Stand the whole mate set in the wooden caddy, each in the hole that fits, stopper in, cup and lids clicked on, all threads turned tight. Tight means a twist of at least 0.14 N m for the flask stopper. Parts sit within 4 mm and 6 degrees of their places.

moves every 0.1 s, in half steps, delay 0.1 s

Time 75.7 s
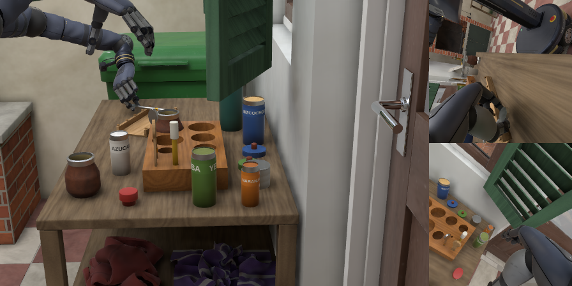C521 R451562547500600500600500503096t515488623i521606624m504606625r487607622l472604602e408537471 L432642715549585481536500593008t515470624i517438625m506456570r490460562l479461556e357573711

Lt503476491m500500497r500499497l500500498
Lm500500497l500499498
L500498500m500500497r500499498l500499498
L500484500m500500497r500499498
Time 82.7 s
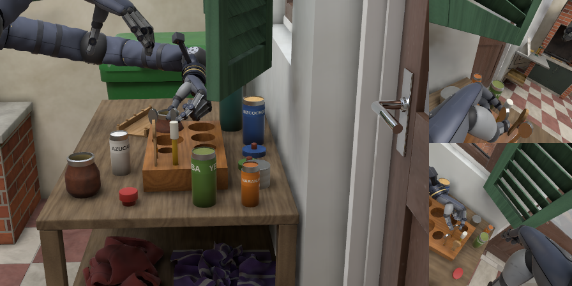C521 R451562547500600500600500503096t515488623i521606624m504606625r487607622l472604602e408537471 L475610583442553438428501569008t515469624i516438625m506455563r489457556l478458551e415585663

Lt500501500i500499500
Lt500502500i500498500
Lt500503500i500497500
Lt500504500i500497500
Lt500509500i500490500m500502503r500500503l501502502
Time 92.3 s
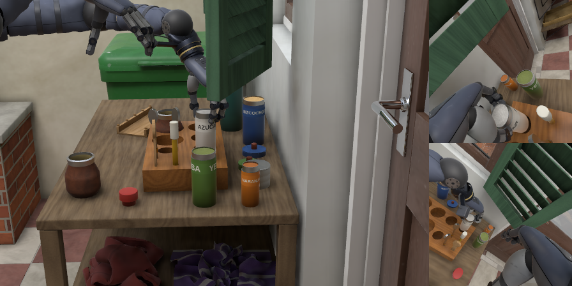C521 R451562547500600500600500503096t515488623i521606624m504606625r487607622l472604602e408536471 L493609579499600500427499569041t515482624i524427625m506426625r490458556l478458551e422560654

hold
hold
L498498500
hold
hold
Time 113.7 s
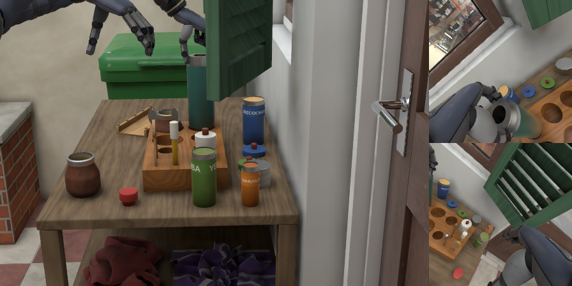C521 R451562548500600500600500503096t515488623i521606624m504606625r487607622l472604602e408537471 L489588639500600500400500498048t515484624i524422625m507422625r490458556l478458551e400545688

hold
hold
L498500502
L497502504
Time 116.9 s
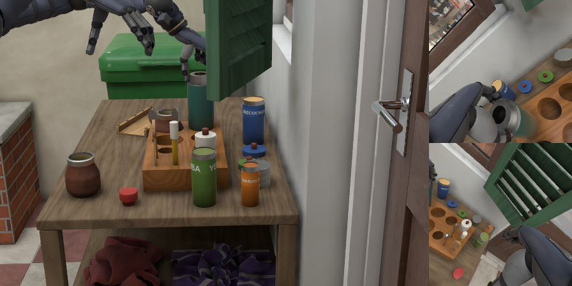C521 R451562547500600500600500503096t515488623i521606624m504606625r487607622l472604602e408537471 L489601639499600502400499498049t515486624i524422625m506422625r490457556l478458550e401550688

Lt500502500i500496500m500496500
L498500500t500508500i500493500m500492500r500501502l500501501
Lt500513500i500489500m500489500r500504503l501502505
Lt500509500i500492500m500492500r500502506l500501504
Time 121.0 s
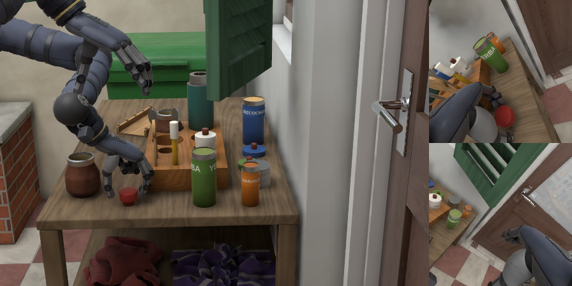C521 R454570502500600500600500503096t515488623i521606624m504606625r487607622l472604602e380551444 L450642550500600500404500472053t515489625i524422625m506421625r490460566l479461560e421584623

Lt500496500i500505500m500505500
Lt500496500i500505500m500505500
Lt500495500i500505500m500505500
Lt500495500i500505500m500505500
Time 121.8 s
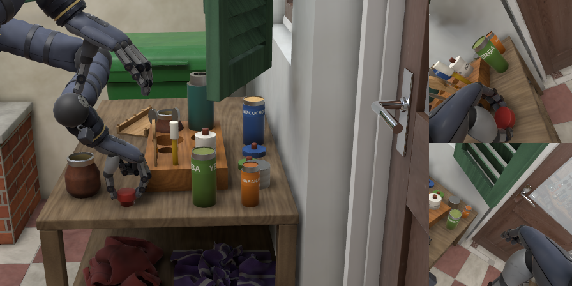C521 R454570502500600500600500503096t515488623i521606624m504606625r487607622l472604602e380551444 L450642550500600500404500472037t515483625i524432626m506431626r490460566l479461560e421585623

Lt501479495i499510497m500509496
Lt501478495i498512497m500511496r500500497l501499497
Rt500504501i500496501m500496500r500496500l500497502 L500496502i498512497m500512496r500500497
Rt500506502i500497501m500498500r500495500 L500474502t502478495l500500498
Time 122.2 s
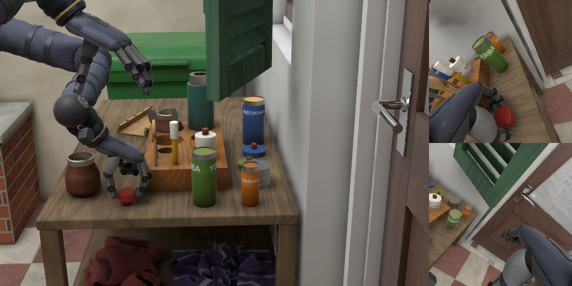C521 R454570502500600500600500503096t515488623i521606624m504606625r487607622l472604602e380551444 L450642550500600500404500472035t515481624i524432625m506431625r490460562l479461556e421585623

Rt500522504i500489503m500493501 L501446504500498500500r500500497l500500498
Rt500506501i500496501m500499500 L503424509500496500500
Rt500496499i500501500m500498500 L506410513500494500500r500499497l500499498
Ri500504499 L508404515500494500500e513434508
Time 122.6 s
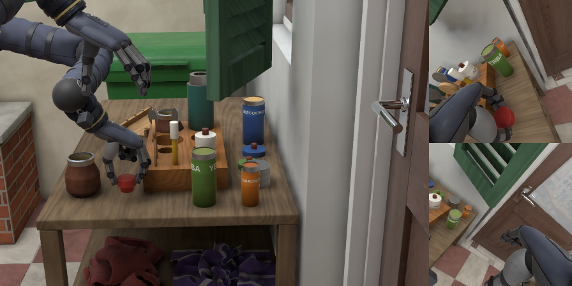C521 R454570502500600500600500503081t515503626i521597627m504601626r488602622l472601604e380551444 L450632551500600500405500470035t515481624i524432625m507431625r491460559l479460554e423580624

Ri500503499 L509400518500494500500e514398513
Re502504500 L511400522502490502500t503478495r499499499l500499498e508382513
L511404528502488502500e498380512
L518410539500484500500e492398523
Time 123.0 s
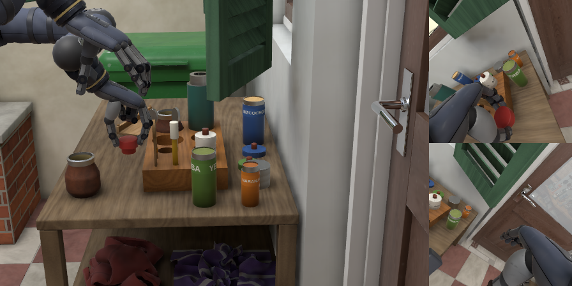C521 R454570502500600500600500503094t515492624i521601626m504601625r488602622l472601604e381552444 L452610555500600500406500465035t515481624i524432625m507431625r490459557l479459552e425561627

R501502506502500500500 L524422553500478500500m499511497r500499499e487414530
R509506534508502501500 L529438568500470500500e484424534
R518514564516504501500 L535452579500466500500e485444540
R526522587522506500500 L540468588500464502500e487464542
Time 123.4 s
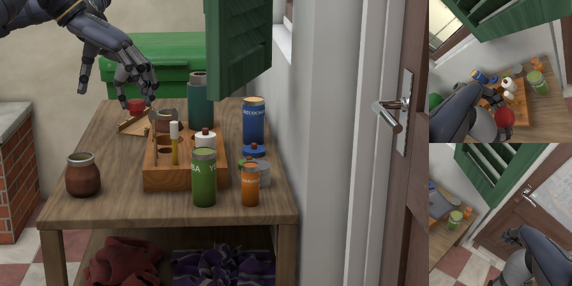C521 R454571505500600503600500502094t515492624i521601625m504601626r488602622l472601604e382552445 L457593566500600500414500449035t516481625i524432625m506432626r490458556l478459551e422541633

R528526602526506500500 L541480592502460502500e485466540
R529526608529506499500 L541484594502460500500e486472538
R528526610531508499500 L541486594500460498500e490486537
R530528611531508497500 L541490594500460500500e487480530
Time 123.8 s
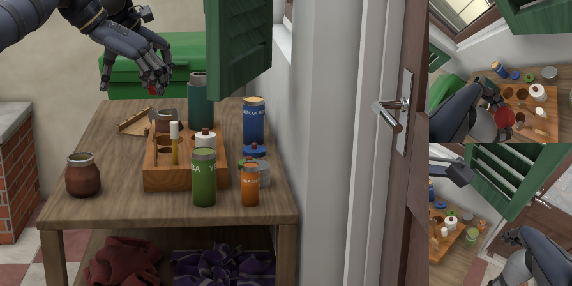C521 R460576527500598522600500498094t515492624i521601625m504601626r488602622l472601604e394553452 L466588586499600500432499427035t516481625i524432625m506432626r490458556l478459551e419533642

R530528612531508497500 L543490596502458500500e483466517
R528528612531508497500 L541488594502458500500e487478516
R528528610531508497500 L541488592500460500500e495498519
R530530611531506497500 L541490594500460500500e499508518
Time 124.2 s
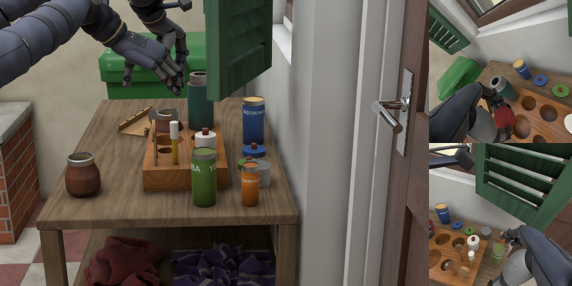C521 R467582553503590543600500492094t515492624i521601625m504601626r488602622l472601604e406557463 L475585607499600500458500409035t516481625i524432625m506432626r490458556l478459551e416528648

R530530612531506495500 L541492594502460500500e502512511
R530530612531508495500 L539494592502462500500e505516505
R530530610529508495500 L537500583502464498500e506518499
R530530612530508493500 L529512568502470498500
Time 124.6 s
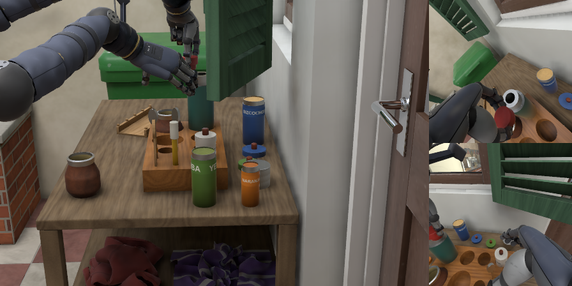C521 R474588579507577563599501487094t515492624i521601625m504601626r488602622l472601604e417565477 L484583628499600500488499401035t516481625i524432625m506432626r490458556l478459551e417531651

R530530612530508493500e528558586 L520520548500480500500
R528532610530508493500e521558591 L510526526500490500500
R529536608530508493500e511564591 L504524511500494498500
R526544600527508494500e501570589 L500516502
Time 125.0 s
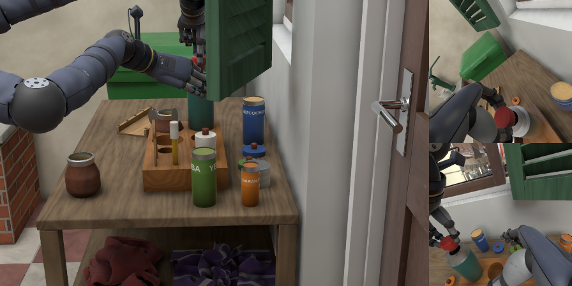C521 R480594604514562578598501482094t515492624i521601625m504601626r488602622l472601604e423577496 L489587639499600499504499400035t516481625i524432625m506432626r490458556l478459551e418535650

R524552589523508494500e494566586
R518552572517506495500 Lt501478495r500499500l500499500
R515546557511504496500
R513536543
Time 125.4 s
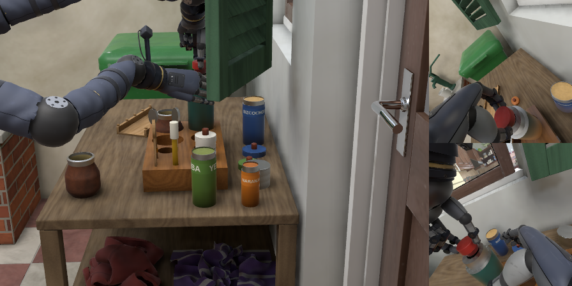C521 R485604625519547586598501478094t515492624i521601625m504601626r488602622l472601604e423590514 L489590639500600500506500400035t516481625i524432625m506432626r490458556l478458551e419537651

R510526534502502498500
R511518532
R509516530e498500536
R506514525e499494530
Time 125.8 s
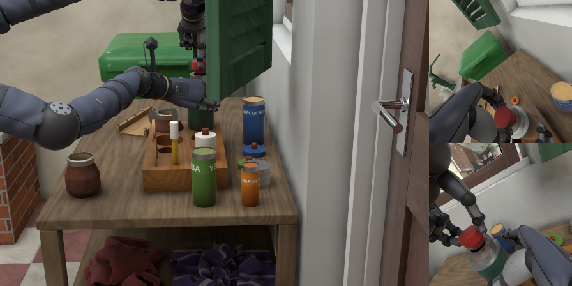C521 R488610634520544588597501477094t515492624i521601625m504601626r488602622l472601604e420595525 L489590639500600500505500400035t515481625i524432625m506432626r490457556l478458551e419536651

R505510521e500492524
Re502494514
R502500502 L500500500
hold
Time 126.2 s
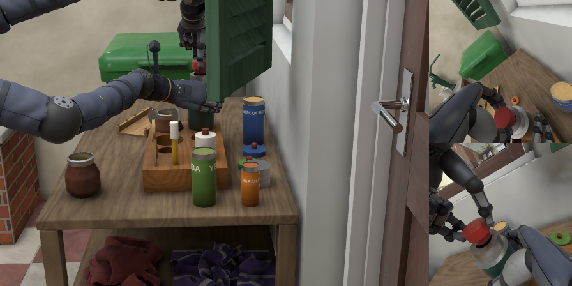C521 R489613639521544587597500477094t515492624i521601625m504601626r488602622l472601604e420594530 L489590639500600500505500400035t515481625i524432625m506432626r490457556l478458551e419536651

R500500500
hold
L500500502
L500502502502500502500
L498504502
L498506500
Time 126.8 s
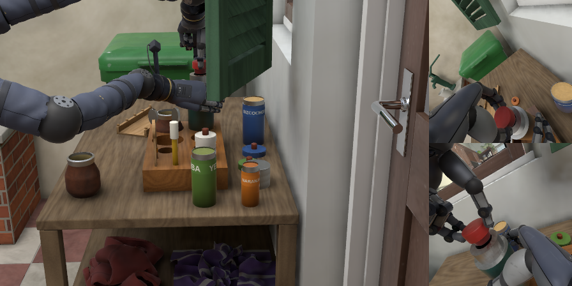C521 R489613639521544587597500477094t515492624i521601625m504601626r488602622l472601604e420594530 L489590639499600500505500400035t515481625i524432625m506432626r490457556l478458551e419537650

L500508502
L500508500
L500508500
L500506500
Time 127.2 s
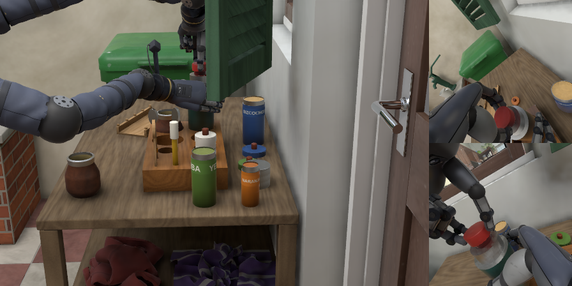C521 R489613639521544587597500477094t515492624i521601625m504601626r488602622l472601604e420594530 L489591640499600500505500400035t515481625i524432625m506432626r490457556l478458551e419538651

L500504500
hold
hold
Rt500505500i500495500m500496500r500495500l500496502 Lt500480496i499510498m500510496
Lt500482496m500509496
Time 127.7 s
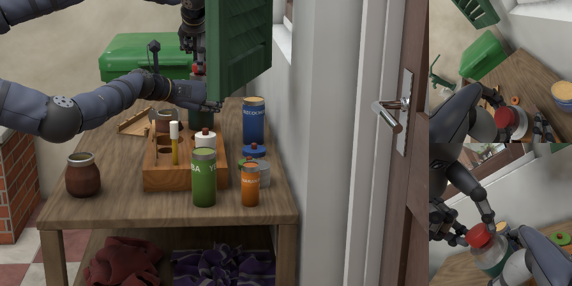C521 R489612639521544587597500477094t515492624i521601625m504601626r488602622l472601604e420594530 L489592640499600500505500400035t515481624i524432625m506432626r490457556l478458551e419538651

Rt500504500i500496500m500496500r500495500 Lt500483497i499509498
Rt500504500i500496500m500495500r500495500l500498501 Lm500508497
Rt500505500i500495500r500495500l500498501 Lt501484497i498508498
Rm500495500r500495500l501497501
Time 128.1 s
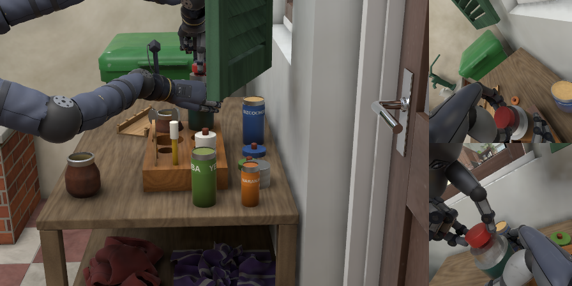C521 R489613639521544587597500477081t515499625i521594626m504595625r488594622l472597606e420594530 L489592640499600500506500400035t515482625i524432626m506432625r490457556l478458551e419538651

Rt500504500i500496500m500495500r500495500l501496502
Rt500504500i500495500m500495500r500495500 Li499508498
Rt500504500m500495500r500495500l500494502 Lt501485497
Rt500504500i500495500m500495500r500495500l500491501
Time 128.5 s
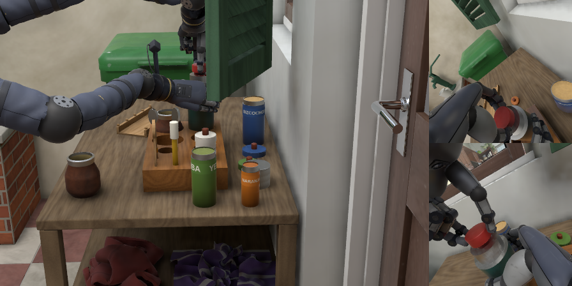C521 R489613639521544587597500477069t515504625i521588625m504588625r488587622l473592608e420594530 L489592640499600500505500400035t515482624i524432626m506432625r490457556l478458551e419538651

Rt500499500i500495500m500495500r500495500
Rt500501500i500499500m500500499r499500500
Rt500507500i500499500m500500499r500499500
Rt500513500i500497500m500499500
Rt500514500i500494500m500497500
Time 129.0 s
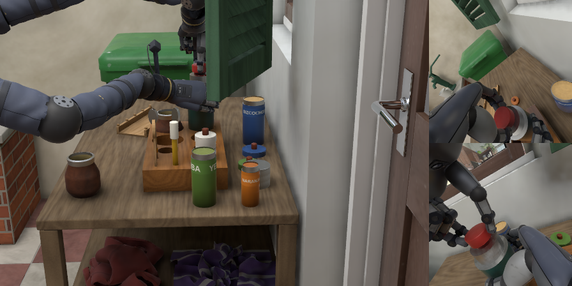C521 R489613639521544587597500477067t515505624i521587625m504587625r487586622l473584609e420594530 L489592640499600500505500400035t515482624i524432625m506432625r490457556l478458551e419538651

Rm500496500
Rt501513500i500492500m500495500r500498500l500499500 L500502500500526500500
L502502500498570500500
L502502500498602500500e457474590
L500502500498612500500
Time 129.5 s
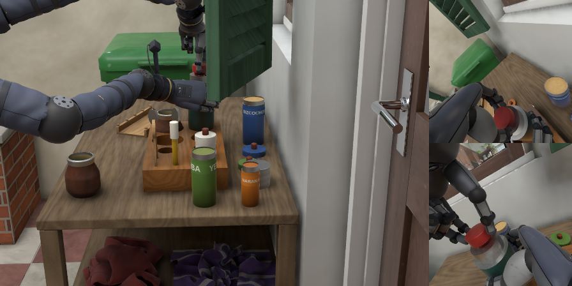C521 R489613638521544587597500477065t515506625i521586625m504587625r487586622l473583609e420594530 L489592640499600500481500402035t515482624i524433625m506432625r490457556l478458551e416536657

L501502496498612500500
L501502496498612500500i499507498m500507498e449512589
L500502498500610500500
L498502498498604500500e459526562
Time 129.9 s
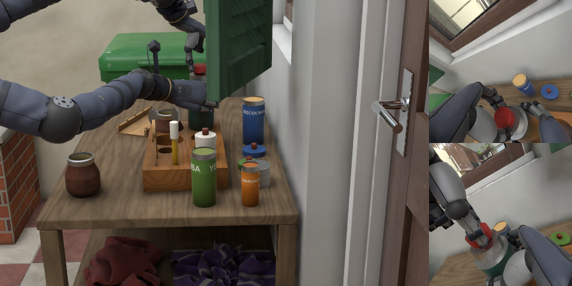C521 R489613638521544587597500477065t515506625i521586625m504586625r487586622l473583609e420594530 L489592639499600500414499449035t515482624i524432625m506432625r490457556l478458551e405535677

L498502498498596500500
L500502498498590500500
L500502498498586502500
L500502498498582500500
